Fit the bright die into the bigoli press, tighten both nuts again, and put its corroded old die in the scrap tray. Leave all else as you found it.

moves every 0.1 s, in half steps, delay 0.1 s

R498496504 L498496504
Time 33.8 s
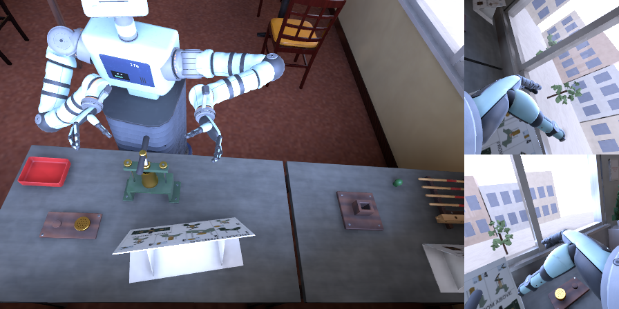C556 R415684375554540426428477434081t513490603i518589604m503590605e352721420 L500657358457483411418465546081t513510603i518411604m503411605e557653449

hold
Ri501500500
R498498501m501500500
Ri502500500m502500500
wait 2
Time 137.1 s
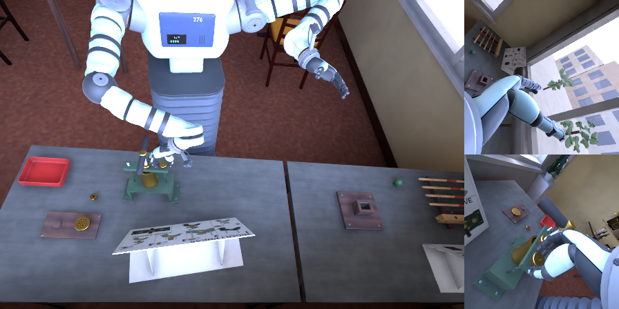C556 R467713374500600500401500512031t513518605i520561605m505561605e426644395 L586619392489483402408465517081t513510603i518411604m503411605e604599497

R496496501500600500500
R496496501502602499500
R497498502500602497500
R497498502499600498500
R497498502500600500500e441526503
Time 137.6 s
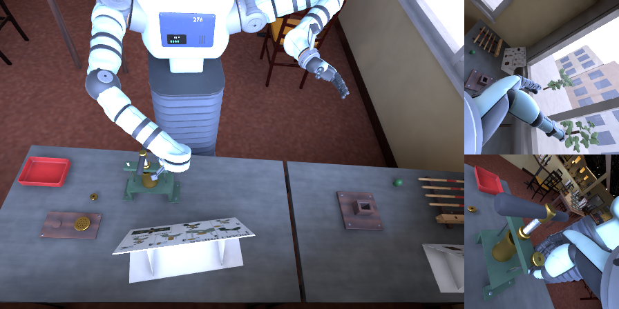C556 R467713374500600500446500584031t513518605i520561605m505561605e427642394 L586619392489483402408465517081t513510603i518411604m503411605e604599497

R496498501502600499500
R494498502499600498500
R495498504499600498500
R497498502499602498500
R497498502499602498500
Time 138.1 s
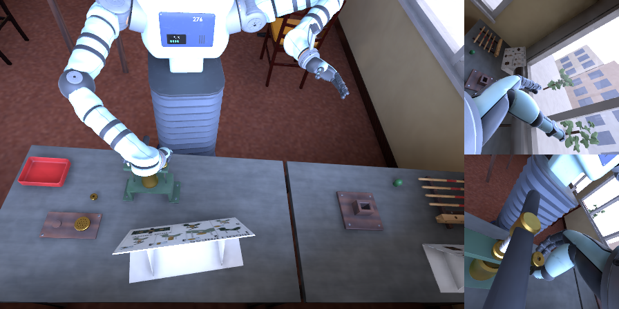C556 R467713374499600500539501592031t513518605i520561605m505561605e407646396 L586619392489483402408465517081t513510603i518411604m503411605e604599497

R497498502498600497500
R497496502498600497500
R497498502499598498500e445460518
R497498502497594500500
R498496504496582498500
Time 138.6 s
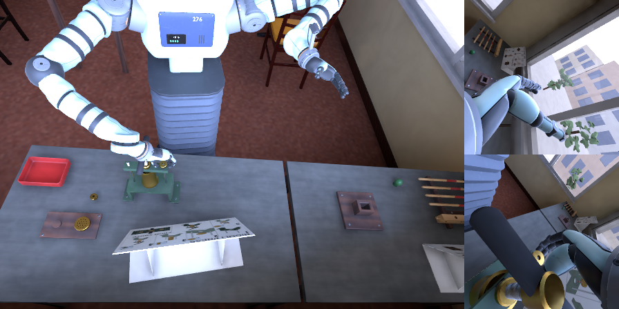C556 R467713374498600501600502510031t513518605i520561605m505561605e387641402 L586619392489483402408465517081t513510603i518411604m503411605e604599497

R502494509498568497500e487484506
R503496510500564497500e474546518
R498498504499576498500e475574523
R496496501497592500500
R497494500497602500500t499500500
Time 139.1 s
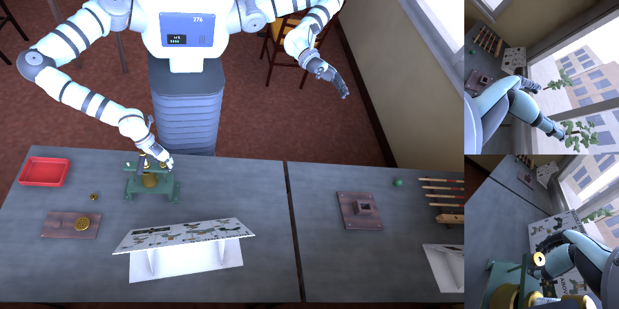C556 R467714375499600501581502441031t513518605i520561605m505561605e381642405 L586619392489483402408465517081t513510603i518411604m503411605e604600497

R501496502497604500500
R504496502497602500500
R501496502498602501500
R500498503498592501500e573528483
R499498506498576504500
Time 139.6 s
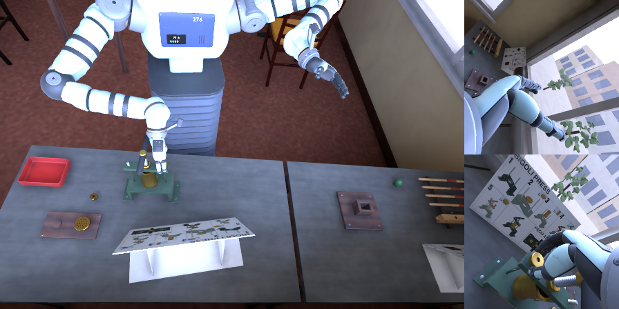C556 R467713374501600501497501400031t512518605i520561605m505561605e393656403 L586619392489483402408465517081t513510603i518411604m503411605e604599497

R498496504498548504500
R498498504500518503500
R498498504
hold
R497498502500500500500
